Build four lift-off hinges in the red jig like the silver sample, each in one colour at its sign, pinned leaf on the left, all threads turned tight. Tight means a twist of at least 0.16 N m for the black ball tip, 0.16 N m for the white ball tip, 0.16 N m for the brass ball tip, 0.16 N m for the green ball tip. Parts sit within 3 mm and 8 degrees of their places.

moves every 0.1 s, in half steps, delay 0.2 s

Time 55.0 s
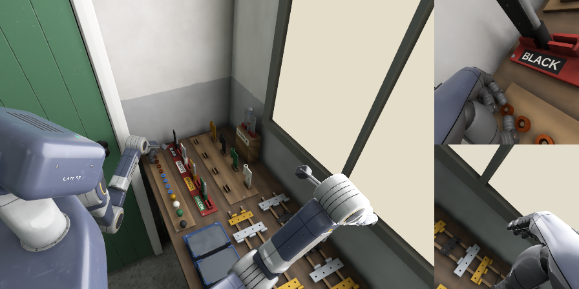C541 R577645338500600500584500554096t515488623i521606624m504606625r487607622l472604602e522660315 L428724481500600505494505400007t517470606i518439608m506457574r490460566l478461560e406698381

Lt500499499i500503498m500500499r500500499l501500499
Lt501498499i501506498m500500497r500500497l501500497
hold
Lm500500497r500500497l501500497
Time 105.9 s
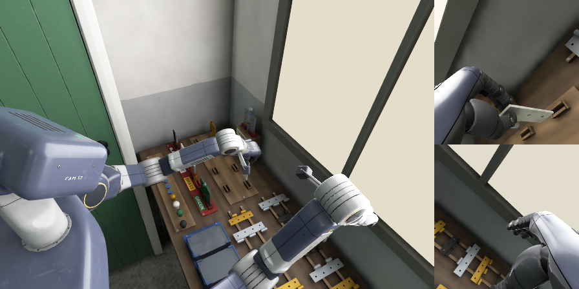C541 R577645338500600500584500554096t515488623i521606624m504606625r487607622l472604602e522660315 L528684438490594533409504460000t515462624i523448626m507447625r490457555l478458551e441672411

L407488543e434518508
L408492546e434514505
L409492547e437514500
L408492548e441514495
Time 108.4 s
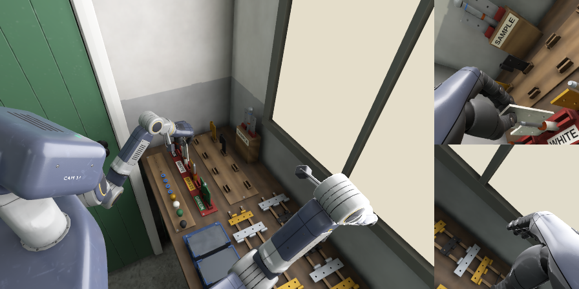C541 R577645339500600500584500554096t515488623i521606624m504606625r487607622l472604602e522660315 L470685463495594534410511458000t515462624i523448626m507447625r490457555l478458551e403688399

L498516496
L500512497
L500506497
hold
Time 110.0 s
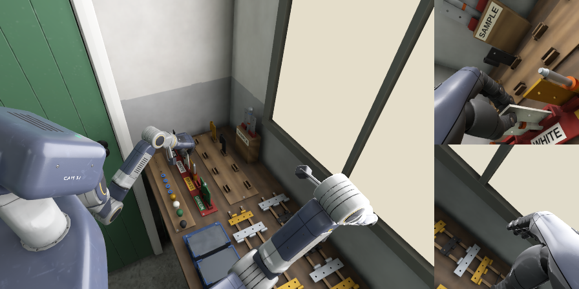C541 R577645339500600500584500554096t515488623i521606624m504606625r487607622l472604602e522660315 L470699463495593536410511458000t515462624i523448626m507447625r490457555l478458551e404695387

Lt500502500i500498500m500498500
Lt500503500i499497500m500497500
Lt500504500i499496500m500496500
Lt500508500i499489500m500491500r500502504l500501504
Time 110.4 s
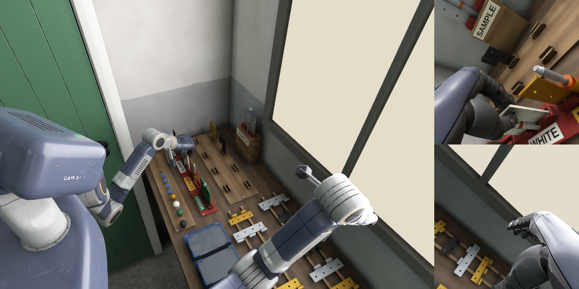C541 R577645338500600500584500554096t515488623i521606624m504606625r487607622l472604602e522660315 L470700462495593536410511458004t515464624i524446626m506445625r490457555l478458551e404695387

Lt500505500i500491500l500501503
Lr500502507l501502505
Lr500501504l500500503
Lr500500504l500500503
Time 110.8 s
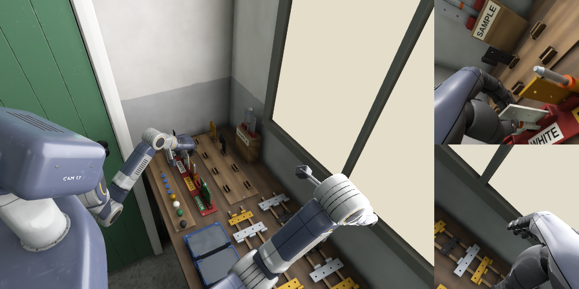C541 R577645338500600500584500554096t515488623i521606624m504606625r487607622l472604602e522660315 L470700462495593536410511458019t515470624i523436626m506436625r490459559l478459554e404695387

Li501500499r500500502l500500503
Lr500500502l500500502
Lr500500502
Ll501500501
L498496499l501501501
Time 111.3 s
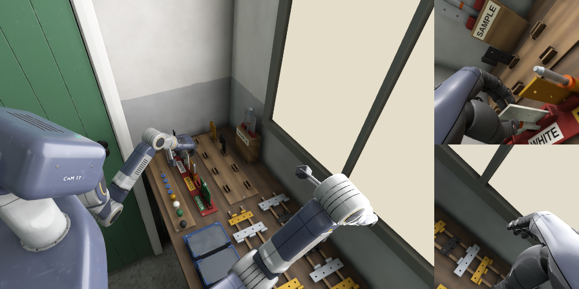C541 R577645338500600500584500554096t515488623i521606624m504606625r487607622l472604602e522660315 L470700462495593536410511458020t515471624i524436625m506436625r490459565l478460559e404695387

L498486499r500501501
L501472498
L509454502
L520444510e501468558
L543460523499500502500
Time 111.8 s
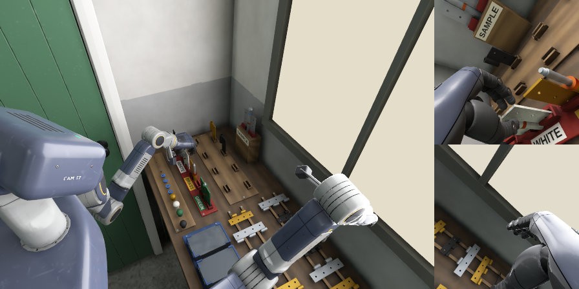C541 R577645338500600500584500554096t515488623i521606624m504606625r487607622l472604602e522660315 L471694463495593536410511458020t515471624i524436625m506436625r490460566l479461559e404693392

L568482536498502503500
L583494546499502504500
L589498548499502504500
L589500548
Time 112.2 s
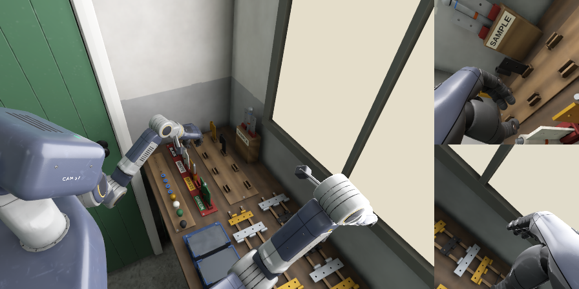C541 R577645339500600500584500554096t515488623i521606624m504606625r487607622l472604602e522660315 L484689471493593535409508459020t515471624i524436625m506436625r490460566l479461559e410683406

L589500548499500502500
L586502545499500502500e567442541
L577500541500502503500
L555500529
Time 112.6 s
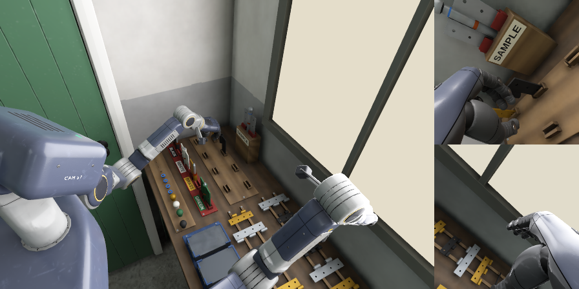C541 R577645339500600500584500554096t515488623i521606624m504606625r487607622l472604602e522660315 L501690481491594533409505459020t515471624i524436625m506435625r490460566l479461559e424671417

L535500517
L515500506
hold
L498498499500500500500
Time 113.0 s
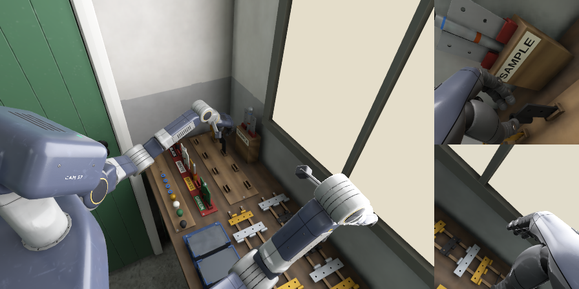C541 R577645338500600500584500554096t515488623i521606624m504606625r487607622l472604602e522660315 L512690487490594533409504459020t515471624i524436625m506435625r490460566l479461559e432665420

hold
hold
hold
hold
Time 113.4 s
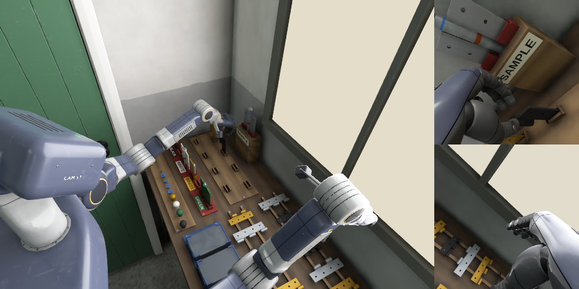C541 R577645338500600500584500554096t515488623i521606624m504606625r487607622l472604602e522660315 L512690487489594533409504459020t515471624i524436625m506435625r490460566l479461559e432665420

L497506498
L497518498
L498532499
L498540499
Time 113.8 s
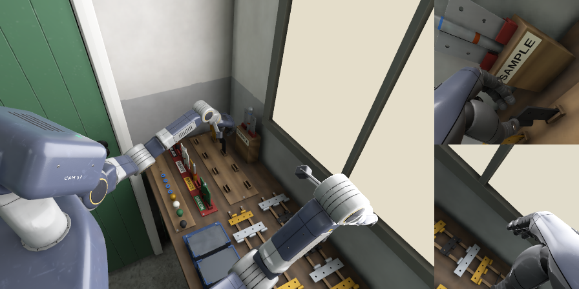C541 R577645338500600500584500554096t515488623i521606624m504606625r487607622l472604602e522660315 L512693487489594533409504459020t515471624i524436625m506435625r490460566l479461559e432666419

L500536497
L500524497
L498510496
hold
